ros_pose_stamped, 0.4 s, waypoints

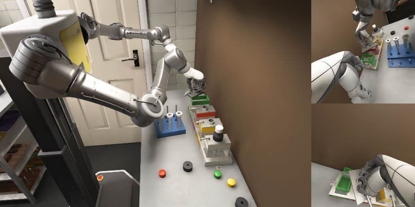R 644 144 1061, 3 17 -98, 98 -21 -1, 26, tips 15 29 134, 26 70 136, 7 71 135, -11 47 60. L 550 344 1098, 0 0 -100, -70 71 0, 70, tips 12 -8 134, 25 -94 136, 7 -94 136, -12 -94 132. Base. Camera 431 -769 1615, -1 82 -57, 100 -3 -7
right_pose: {position: {x: 0.6436, y: 0.1438, z: 1.0607}, orientation: {x: -0.776, y: -0.625, z: -0.065, w: 0.058}}
right_gripper: {position: 0.0255}
right_thumb: {thumb_x: 0.0150, thumb_y: 0.0289, thumb_z: 0.1342}
right_index: {index_x: 0.0258, index_y: 0.0700, index_z: 0.1359}
right_middle: {middle_x: 0.0069, middle_y: 0.0713, middle_z: 0.1354}
right_ring: {ring_x: -0.0107, ring_y: 0.0471, ring_z: 0.0600}
left_pose: {position: {x: 0.5499, y: 0.3443, z: 1.0983}, orientation: {x: -0.381, y: 0.925, z: 0.000, w: 0.000}}
left_gripper: {position: 0.0695}
left_thumb: {thumb_x: 0.0116, thumb_y: -0.0080, thumb_z: 0.1342}
left_index: {index_x: 0.0248, index_y: -0.0936, index_z: 0.1357}
left_middle: {middle_x: 0.0065, middle_y: -0.0938, middle_z: 0.1355}
left_ring: {ring_x: -0.0117, ring_y: -0.0944, ring_z: 0.1315}
base: {forward: 0.0000, left: 0.0000, turn_left: 0.000}

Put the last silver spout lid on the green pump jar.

right_pose: {position: {x: 0.6733, y: 0.1803, z: 1.0395}, orientation: {x: -0.866, y: -0.493, z: -0.072, w: 0.041}}
right_gripper: {position: 0.0106}
right_thumb: {thumb_x: 0.0170, thumb_y: 0.0496, thumb_z: 0.1282}
right_index: {index_x: 0.0239, index_y: 0.0585, index_z: 0.1326}
right_middle: {middle_x: 0.0065, middle_y: 0.0618, middle_z: 0.1323}
right_ring: {ring_x: -0.0107, ring_y: 0.0472, ring_z: 0.0600}
left_pose: {position: {x: 0.5498, y: 0.3440, z: 1.0983}, orientation: {x: -0.381, y: 0.925, z: 0.000, w: 0.000}}
left_gripper: {position: 0.0697}
left_thumb: {thumb_x: 0.0118, thumb_y: -0.0081, thumb_z: 0.1342}
left_index: {index_x: 0.0248, index_y: -0.0938, index_z: 0.1357}
left_middle: {middle_x: 0.0065, middle_y: -0.0940, middle_z: 0.1355}
left_ring: {ring_x: -0.0117, ring_y: -0.0946, ring_z: 0.1315}
base: {forward: -0.0001, left: -0.0001, turn_left: 0.000}
